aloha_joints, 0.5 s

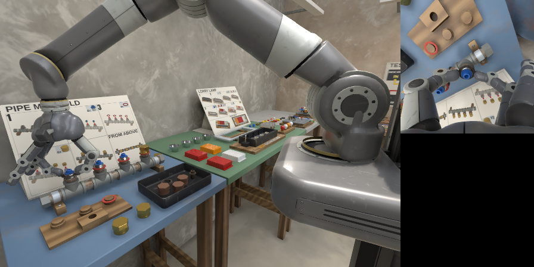R joints -11 47 14 75 -31 70 -31, 686 220 938, 0 0 -100, 79 61 0, 29, tips 0 -28 158, 30 118 163, 0 24 160, -30 115 165. Torso joints 758. Base. Camera 119 510 1199, 45 -85 -27, -88 -47 -1
[-0.191, 0.814, 0.238, 1.312, -0.537, 1.218, -0.537, 0.19, 0.000, -0.028, 0.158, 0.030, 0.118, 0.163, 0.000, 0.024, 0.160, -0.030, 0.115, 0.165, 0.758, 0.000, 0.000, 0.000]

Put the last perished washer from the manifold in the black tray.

[-0.192, 0.791, 0.238, 1.297, -0.543, 1.265, -0.557, 0.10, 0.000, -0.026, 0.157, 0.030, 0.114, 0.166, 0.000, 0.022, 0.159, -0.030, 0.119, 0.162, 0.758, 0.000, 0.000, 0.000]
